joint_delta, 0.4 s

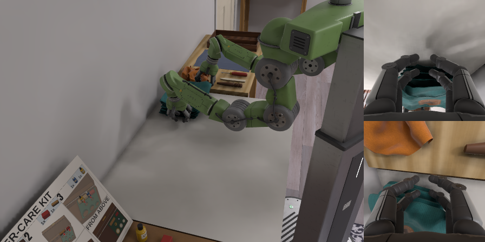R joints -20 43 13 50 152 106 -52, 689 48 47, 25 20 -95, -74 -60 -32, 18, tips 18 -17 146, 18 17 146, -18 17 147, -18 -17 147. L joints 24 -12 69 53 69 -130 -112, 527 298 38, 23 -29 -93, 78 62 0, 22, tips 18 19 147, 18 -19 147, -18 -18 146, -18 18 146. Torso joints 620. Base. Camera -579 984 916, 70 -43 -57, -56 -83 -5

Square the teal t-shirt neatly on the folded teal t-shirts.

R502504497494502498499501t500500500i500500500m500500499r500501499 L500496501503500501500501t500500500i500499500m500493502r500501501 B500500500
